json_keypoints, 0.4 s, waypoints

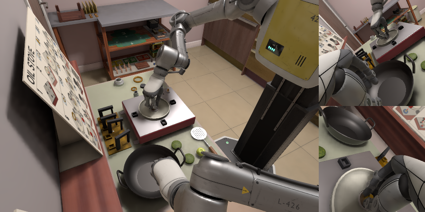R 532 -230 87, -1 0 -100, 89 45 -1, 4, tips 17 39 134, 26 57 134, 6 62 136, -11 47 60. L 666 141 158, 0 -20 -98, 1 98 -20, 26, tips 15 -30 134, 25 -71 135, 7 -72 135, -11 -43 71. Base. Camera 799 350 699, -32 -64 -69, -90 44 1
{"right": {"points": [533.1, -229.9, 206.9, 521.1, -235.2, 87.0, 542.6, -224.2, 86.8], "thumb": [16.7, 39.1, 134.0], "index": [26.1, 56.9, 134.2], "middle": [6.0, 61.8, 135.9], "ring": [-11.4, 46.9, 60.3]}, "left": {"points": [666.2, 165.0, 276.0, 665.9, 162.9, 153.8, 665.6, 118.3, 163.1], "thumb": [15.1, -29.6, 134.0], "index": [25.4, -71.2, 135.3], "middle": [6.6, -71.6, 135.0], "ring": [-11.1, -43.3, 70.8]}, "base": [0.0, 0.0, 0.000]}

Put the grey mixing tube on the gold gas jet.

{"right": {"points": [534.3, -228.6, 206.8, 524.4, -226.5, 86.8, 543.6, -232.0, 86.8], "thumb": [18.5, 66.4, 122.1], "index": [23.3, 51.7, 131.7], "middle": [5.1, 43.7, 125.8], "ring": [-11.6, 46.1, 60.1]}, "left": {"points": [666.5, 166.6, 275.5, 666.1, 164.7, 153.3, 665.9, 119.6, 162.7], "thumb": [15.3, -29.3, 133.5], "index": [25.4, -71.4, 135.4], "middle": [6.6, -71.8, 135.1], "ring": [-11.1, -43.3, 70.9]}, "base": [0.0, 0.1, 0.000]}
